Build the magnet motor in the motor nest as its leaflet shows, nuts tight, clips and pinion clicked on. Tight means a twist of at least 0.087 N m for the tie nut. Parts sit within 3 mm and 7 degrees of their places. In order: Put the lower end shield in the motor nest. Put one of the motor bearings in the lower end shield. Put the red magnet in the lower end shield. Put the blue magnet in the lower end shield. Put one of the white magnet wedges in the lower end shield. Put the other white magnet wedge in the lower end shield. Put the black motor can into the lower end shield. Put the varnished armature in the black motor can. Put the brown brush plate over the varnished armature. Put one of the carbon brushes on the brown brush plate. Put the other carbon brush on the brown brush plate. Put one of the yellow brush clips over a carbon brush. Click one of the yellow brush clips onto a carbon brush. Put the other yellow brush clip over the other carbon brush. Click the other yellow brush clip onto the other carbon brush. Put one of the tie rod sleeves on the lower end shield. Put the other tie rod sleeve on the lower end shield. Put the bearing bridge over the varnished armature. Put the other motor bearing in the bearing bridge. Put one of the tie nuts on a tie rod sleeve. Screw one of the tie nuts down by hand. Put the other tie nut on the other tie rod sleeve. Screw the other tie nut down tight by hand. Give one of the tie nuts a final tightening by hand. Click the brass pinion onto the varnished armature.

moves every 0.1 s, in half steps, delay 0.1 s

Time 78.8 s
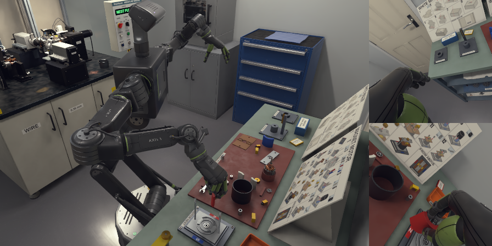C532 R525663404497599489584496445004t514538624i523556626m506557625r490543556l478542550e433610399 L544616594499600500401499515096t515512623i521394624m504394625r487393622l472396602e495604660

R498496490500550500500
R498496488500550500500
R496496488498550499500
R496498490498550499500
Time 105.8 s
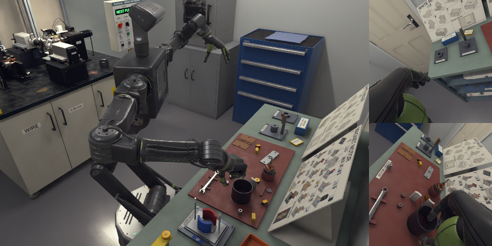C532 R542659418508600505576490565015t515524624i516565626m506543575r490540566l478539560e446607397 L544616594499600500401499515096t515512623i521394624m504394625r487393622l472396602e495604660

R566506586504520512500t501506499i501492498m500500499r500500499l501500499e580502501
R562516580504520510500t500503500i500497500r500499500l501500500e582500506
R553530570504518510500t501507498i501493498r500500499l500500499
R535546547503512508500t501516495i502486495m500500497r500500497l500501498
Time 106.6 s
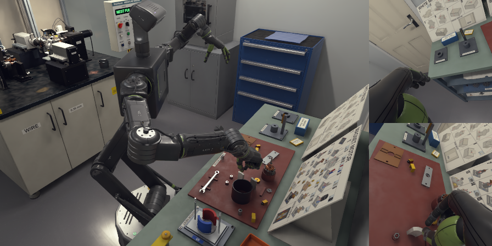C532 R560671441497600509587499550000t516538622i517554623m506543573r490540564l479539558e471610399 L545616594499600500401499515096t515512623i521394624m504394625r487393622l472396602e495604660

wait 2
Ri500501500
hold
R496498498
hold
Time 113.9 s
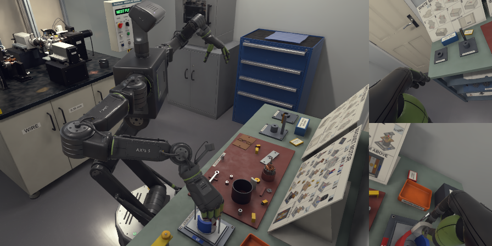C532 R523664382515599502561492421000t515538625i516556626m506545565r490542557l478541552e425606401 L544616594499600500401499515096t515512623i521394624m504394625r487393622l472396602e495604660

R499530502
R499536502
R499534502501498498500e504508500 Le502500501
R499526502
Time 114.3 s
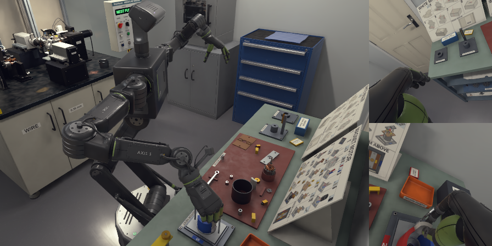C532 R523669383515599502561493421000t515538625i516556626m506545565r490542557l478541552e426606401 L544616594499600500401499515096t515512623i521394624m504394625r487393622l472396602e495604660

R497518501
hold
hold
hold
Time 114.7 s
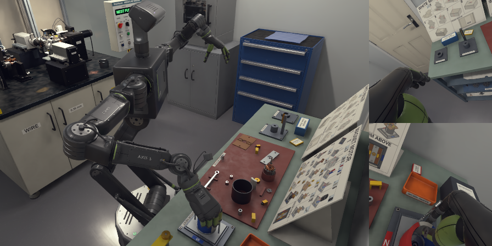C532 R523674383516599503561492421000t515538625i516556626m506545565r490542557l478541552e427607401 L544616594499600500401499515096t515512623i521394624m504394625r487393622l472396602e495604660

Rt502506498i501493498
Rt500502499i500498499
Rt500499500i500501500
Rt500497500i500503500
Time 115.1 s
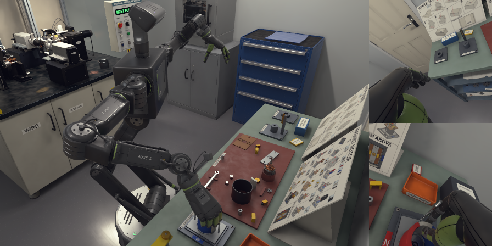C532 R523674383516599503561492421000t515538625i516556626m506545565r490542557l478541552e427607401 L544616594499600500401499515096t515512623i521394624m504394625r487393622l472396602e495604660

Rt500495500i499505500
Rt500495500i499505500m500498503r500498503l500500502
Rt500497500i500503500m500499505r500497504l500500503
Rm500501504r500499507l500499504
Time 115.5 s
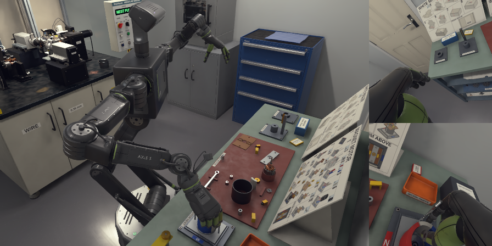C532 R523674383516599503561492421005t515533625i515561626m506544567r490541559l478541553e427607401 L544616594499600500401499515096t515512623i521394624m504394625r487393622l472396602e495604660

Ri500499500m500501504r500500505
R499486502l501498504
R499474502r500500502
R500464500m500500502l501499503
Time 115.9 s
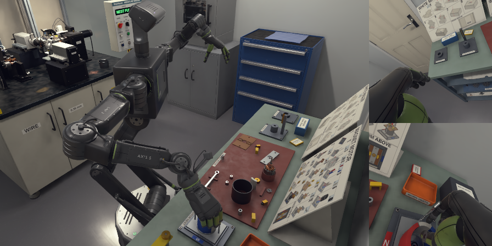C532 R523672383516599503561492421005t515532625i516561626m507544571r490540565l478540558e426606401 L544616594499600500401499515096t515512623i521394624m504394625r487393622l472396602e495604660

R500462500
R501474503
Rm500499501
hold
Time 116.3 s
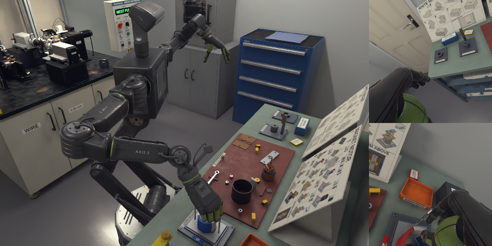C532 R523666383516599502561492422005t515532625i515561626m507544573r490540566l479539560e425606402 L544616594499600500401499515096t515512623i521394624m504394625r487393622l472396602e495604660

Rm500499501
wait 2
R500468500t500499500i500502500
R503438503500498500500
R514418514502486501500
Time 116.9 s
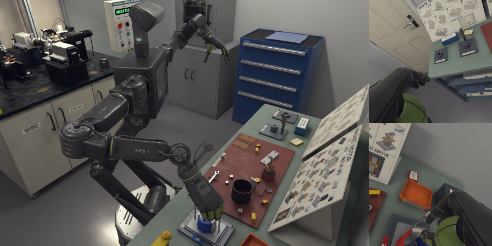C532 R523662383516599502562492422005t515532625i516561626m507543574r490540566l479539560e424606402 L544616593499600500401499515096t515512623i521394624m504394625r487393622l472396602e495604660

R524416525502472501500
R537434537503460499500
R543462542504454500500
R546482545506450500500
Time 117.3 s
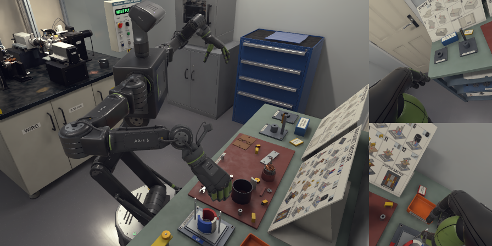C532 R528647389515599507578493437006t515531625i516562626m507543574r490540566l479539560e425606401 L544616594499600500401499515096t515512623i521394624m504394625r487393622l472396602e495604660

R546492545505450498500
R546498545504450500500
R546498545504450500500
R546498545504450500500
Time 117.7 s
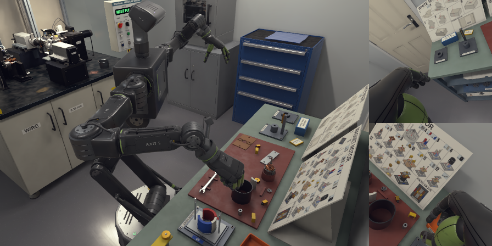C532 R538646399510598515595495470006t515531625i516562626m507543574r490540566l479539560e433606399 L544616594499600500401499515096t515512623i521394624m504394625r487393622l472396602e495604660

R545498547504450502500
R545498547504450502500
R546498545506450502500
R546500545506450502500e576492499 Le498500499
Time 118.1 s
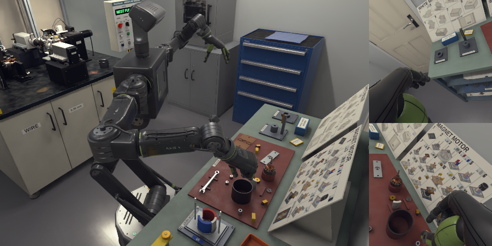C532 R548645409503598521600496507006t515531625i516562626m507543574r490540566l479539560e447606397 L544616594499600500401499515096t515512623i521394624m504394625r487393622l472396602e495604660

R545500547504450502500
R545498547501452503500
R545500549503452503500
R545504549503450503500
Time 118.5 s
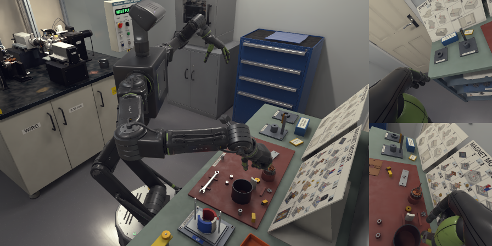C532 R558646419493597522591497542006t515531625i516562626m507543574r490540566l479539560e464605398 L545616594499600500401499515096t515512623i521394624m504394625r487393622l472396602e495604660

R544514546501450503500
R542534546501454503500e592510534
R535556541501460503500e584516537
R524572525501474503500e559526531 Le497498501
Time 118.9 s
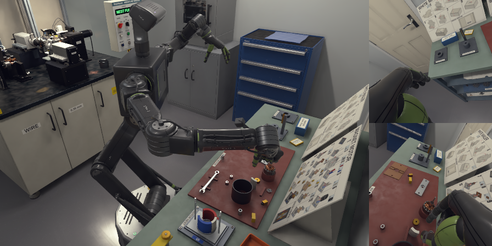C532 R568652429483597519570498571006t515531625i516562626m507543574r490540566l479539560e485607404 L545616594499600500401499515096t515512623i521394624m504394625r487393622l472396602e495604660

R511578511500488500500
R499574502500496500500
R496562500
R497534501
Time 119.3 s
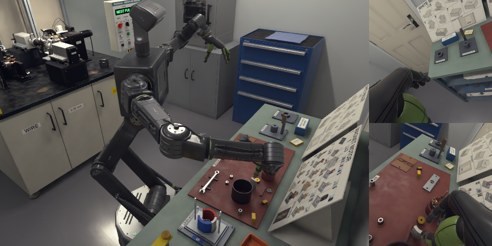C532 R570668431480596518564499577006t515531625i516562626m507543574r490540566l479539560e493613409 L544616594499600500401499515096t515512623i521394624m504394625r487393622l472396602e495604660

R500510500
hold
hold
hold
hold
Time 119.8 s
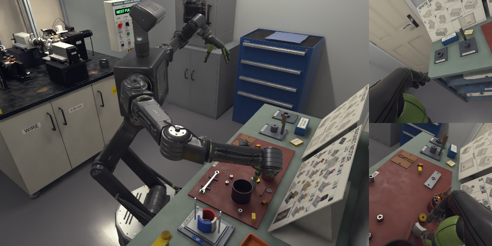C532 R570671431480596518564499577006t515531625i516562626m507543574r490540566l479539560e494615409 L545616594499600500401499515096t515512623i521394624m504394625r487393622l472396602e495604660

R496498498
R494496498
hold
R497498501
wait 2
R497516503499498497500
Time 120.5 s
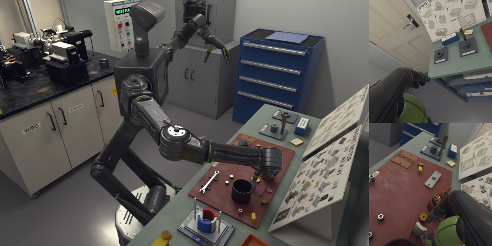C532 R570671431481596518564499577006t515531625i516562626m507543574r490540566l479539560e493615409 L545616594499600500401499515096t515512623i521394624m504394625r487393622l472396602e495604660

R497534503
R497536503
R499524502
R499510502
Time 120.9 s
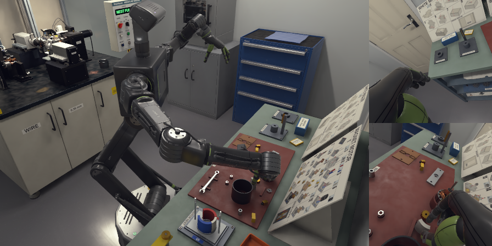C532 R570677431481597517563498577006t515531625i516562626m507543574r490540566l479539560e493618409 L545616594499600500401499515096t515512623i521394624m504394625r487393622l472396602e495604660

hold
hold
hold
R498498499t500507500i500494500
hold
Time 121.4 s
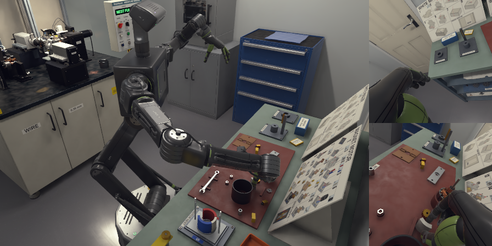C532 R570678431481597517563498577006t515531625i516562626m507543574r490540566l479539560e494619410 L545616594499600500401499515096t515512623i521394624m504394625r487393622l472396602e495604660

Rt500506500i501493500
Rt500506500i501493500
Rt500503499i500497499
Rt501507497i501493497m500500498r500500498l500500499
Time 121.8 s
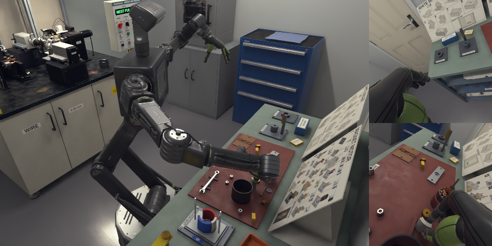C532 R570678431481597517563498577000t515537625i516556626m507543574r490540566l479539560e494619410 L545616594499600500401499515096t515512623i521394624m504394625r487393622l472396602e495604660

Rt501509496i501492496m500500497r500500497l500500497
R497494501t501510497i502491497m500500497l501500497
R497486501m500500497r500500497
R498480499t501509498m500500497r500500497l501501498
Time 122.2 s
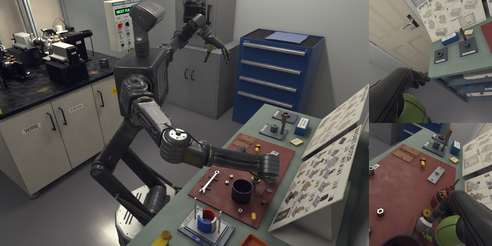C532 R570678431481597517563498577000t515538624i516556625m507543572r490540563l479539557e494619410 L545616594499600500401499515096t515512623i521394624m504394625r487393622l472396602e495604660

R498478499m500500497l500500498
R498484499m500500497r500500497l500500498
Rm500500497l500500498e500490500
hold
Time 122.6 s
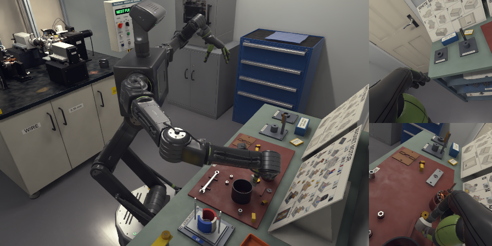C532 R570674431481597517563498577000t515539625i517556626m507543568r490540561l479539555e493617409 L544616594499600500401499515096t515512623i521394624m504394625r487393622l472396602e495604660

R497498501m500501498r500501498l500501499
R497494501
R496472498
R493446497500504500500
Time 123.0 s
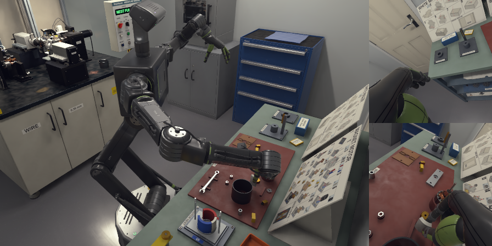C532 R570674431481597517563498577000t515539625i517556626m507544565r490541558l478540553e493616409 L545616594499600500401499515096t515512623i521394624m504394625r487393622l472396602e495604660

R476428486500514500500m500500499r500502499l500501499
R458424472500526500500
R441440460501536498500
R430462454503544499500
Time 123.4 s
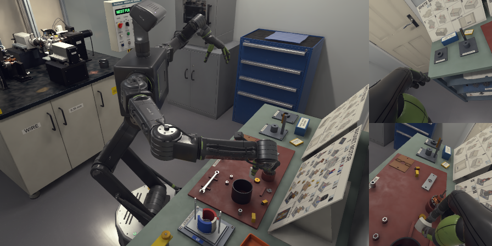C532 R565661428483597519571498571000t515539625i517556626m507544564r490542557l478541552e484611404 L545616594499600500401499515096t515512623i521394624m504394625r487393622l472396602e495604660

R426478449502546501500
R428486448500546500500
R429490451500546500500
R427490452502548501500
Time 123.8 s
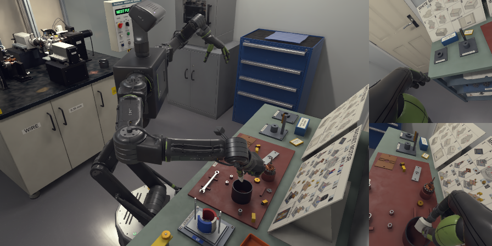C532 R550655417491597524590498543000t515539625i517556626m507544564r490543557l478541552e460608397 L544616593499600500401499515096t515512623i521394624m504394625r487393622l472396602e495604660

R425488451503548499500
R425488451501546498500
R427490452500546500500e404494518
R427490452500546500500e410498523
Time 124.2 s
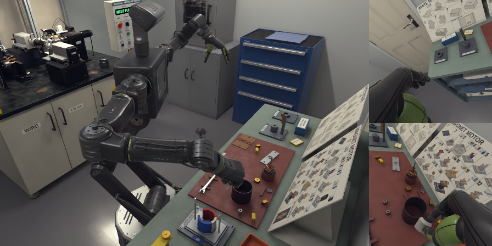C532 R535653407501596527600497509000t515539625i517556626m507544564r490543557l478541552e437605398 L544616594499600500401499515096t515512623i521394624m504394625r487393622l472396602e495604660

R427492452500546500500t502508497e412498530
R429496453500546500500
R432514456500544500500
R442530463500538500500
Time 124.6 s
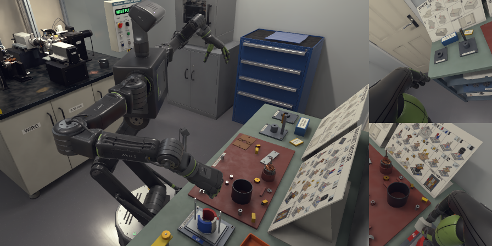C532 R520652396510596526597496474000t516539625i517556626m507544564r490543557l478541552e418604405 L544616594499600500401499515096t515512623i521394624m504394625r487393622l472396602e495604660

R462542476500524500500
R485542489499510502500
R497526497
R502508501500500500500
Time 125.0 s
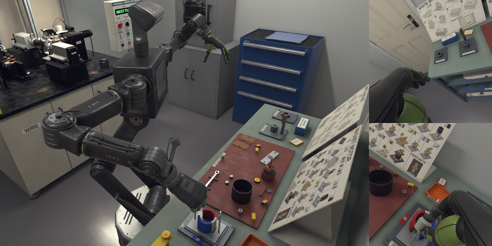C532 R511660390515596523590497456000t516538624i517556626m507544564r490543557l478541552e411602409 L544616594499600500401499515096t515512623i521394624m504394625r487393622l472396602e495604660

hold
hold
hold
R500498500
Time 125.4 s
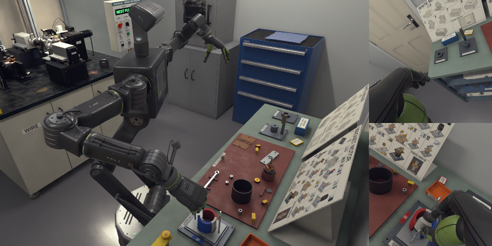C532 R511661390515596524590497456000t516538624i517556626m507544564r490543557l478541552e411602409 L544616594499600500401499515096t515512623i521394624m504394625r487393622l472396602e495604660

R500502500498500499500
R502506501497498497500
R502508501495496496500
R502508501497498497500
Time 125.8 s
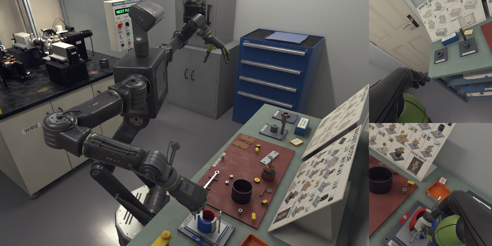C532 R511662390516596522590495457000t516538624i517556626m507544564r490543557l478541552e411602409 L544616594499600500401499515096t515512623i521394624m504394625r487393622l472396602e495604660

R499508502
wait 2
R502498501
hold
R502506501
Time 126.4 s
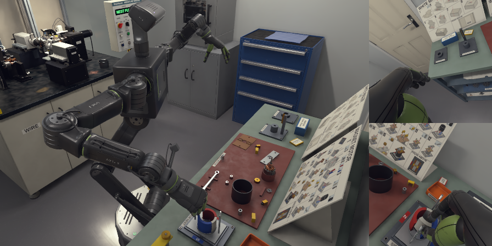C532 R511664390517596521590493458000t516538624i517556626m507544564r490543557l478541552e410603409 L544616594499600500401499515096t515512623i521394624m504394625r487393622l472396602e495604660

R500522500
R500534500
R502536501
R502530501
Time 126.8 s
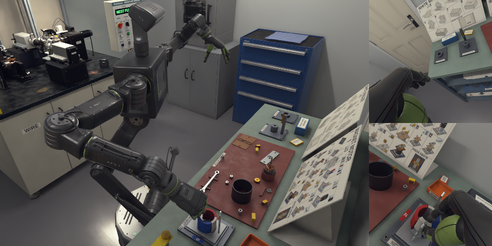C532 R512668390517596522590493458000t516538624i517556626m507544564r490543557l478541552e412603408 L544616594499600500401499515096t515512623i521394624m504394625r487393622l472396602e495604660

R503522499e509508495
R501514498e501508498
hold
hold
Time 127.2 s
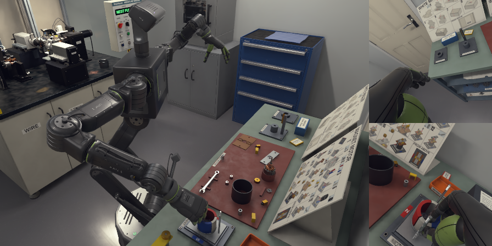C532 R512674389517596522590493458000t516538624i517556626m507544564r490543557l478541552e413604407 L544616594499600500401499515096t515512623i521394624m504394625r487393622l472396602e495604660

hold
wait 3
R504498502
hold
hold
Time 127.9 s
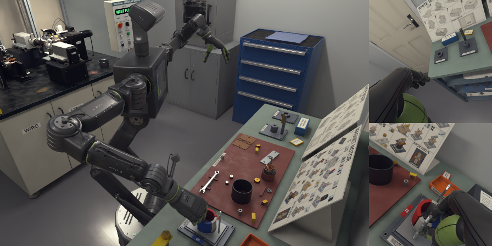C532 R512674389517596521590493457000t516538624i517556626m507544564r490543557l478541552e413604407 L544616594499600500401499515096t515512623i521394624m504394625r487393622l472396602e495604660

hold
Rt501504499i500495499
Rt500501500i500499500
Rt500498500i500502500
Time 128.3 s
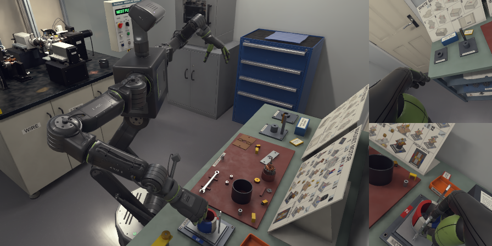C532 R512674389517596521590493457000t516538625i516556626m507544564r490543557l478541552e414604407 L544616594499600500401499515096t515512623i521394624m504394625r487393622l472396602e495604660

Rt500496500i500504500
Rt500496500i500505500
Ri500504500m500500501
Rm500498503r500498503l501498503
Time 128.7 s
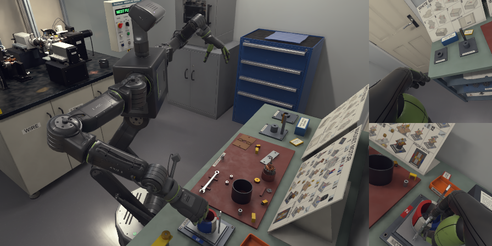C532 R512674389517596522590493457003t515534625i517561626m507544564r490543557l478541552e414604407 L544616594499600500401499515096t515512623i521394624m504394625r487393622l472396602e495604660

Ri499500499m500497504r500497504
Rm500500506r500498506l501498504
Rm500501505r500500505l500498503
R501494503l500500502
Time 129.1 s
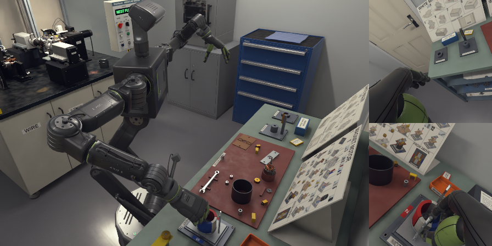C532 R512674389517596522590493457004t516533625i516561625m507543570r490540562l479539556e414604407 L544616594499600500401499515096t515512623i521394624m504394625r487393622l472396602e495604660

R501484503m499500502r500500502l500500502
R499468502m499500502r500500502
R499452502m500500502l500500502
R499442502
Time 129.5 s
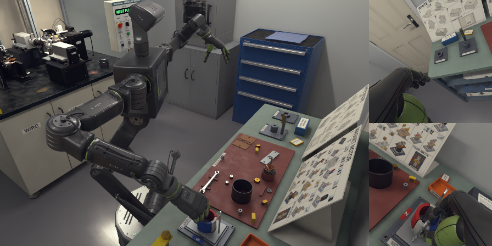C532 R512669390517596521590493457004t516533625i516561625m506543573r490540566l479538558e413603407 L544616594499600500401499515096t515512623i521394624m504394625r487393622l472396602e495604660

R500436500
R502440501
R501450503
R501468503
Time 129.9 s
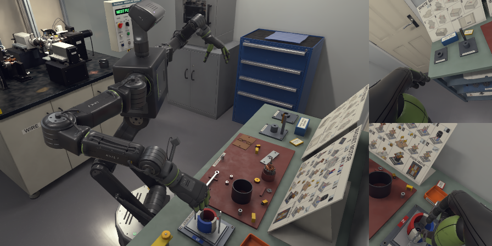C532 R512657390517596521590493458004t516533625i516561625m507543574r490540566l478539559e410602409 L544616594499600500401499515096t515512623i521394624m504394625r487393622l472396602e495604660

R502486501
hold
hold
R500498500t499498500i500502501m500500501
Rt499489502i500513503m499501512
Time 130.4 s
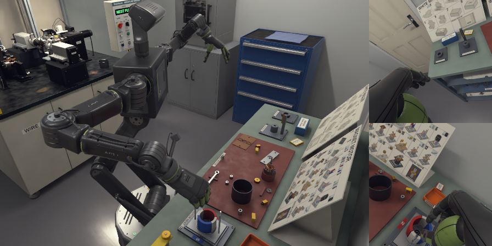C532 R512654390517596522590493458004t516533625i516561625m507543574r490540566l478539559e410602409 L544616594499600500401499515096t515512623i521394624m504394625r487393622l472396602e495604660

Rt499473502i502527502m498515535
Rt500463499i505534499m498542546
Rt501466496i505531496m500553537
Ri506519497m502547516
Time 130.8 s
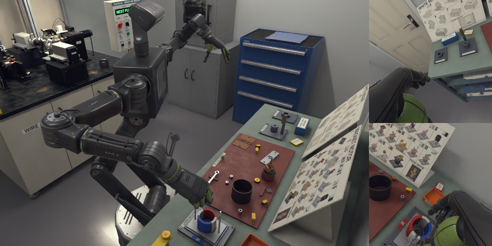C532 R512654390517596522590493458049t514509627i518587628m505558610r490540566l478539559e410602409 L544616594499600500401499515096t515512623i521394624m504394625r487393622l472396602e495604660

Rm502526502
Rm501512499
hold
hold
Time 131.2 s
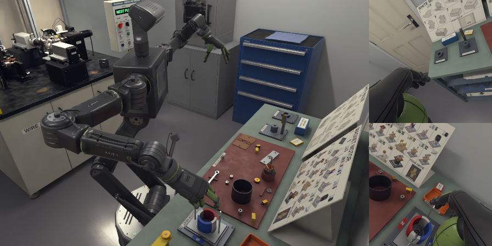C532 R512654390517596522590493458096t515488623i523605625m506605625r490540566l478539559e410602409 L544616594499600500401499515096t515512623i521394624m504394625r487393622l472396602e495604660

hold
R508476508500502500500t500507502i500495501m500495500
R520456515497506501500i500495501e509500495
R544464534493514506500m500495500e529496482
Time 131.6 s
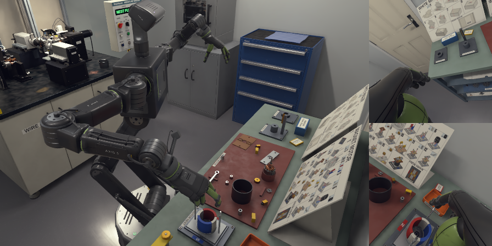C532 R513651391518596521590493457096t515491624i523600626m506604625r490540566l478539559e410602409 L544616593499600500401499515096t515512623i521394624m504394625r487393622l472396602e495604660

R567484552490520509500m500496500e559494468
R579502559489524511500e582504459
R582516558490524509500i501504498m500498500
R582520558490524509500t500502500i501507498m500499500
